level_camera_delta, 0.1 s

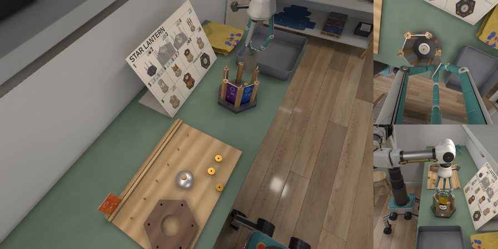R 205 508 616, 3 100 1, 64 -3 77, 0, tips 0 -6 198, 4 3 199, -4 3 198. Base. Camera 706, -7 85 52, 100 8 0

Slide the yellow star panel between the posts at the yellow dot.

R500548498502500501542t500524489i468481481m531481481 B500500500
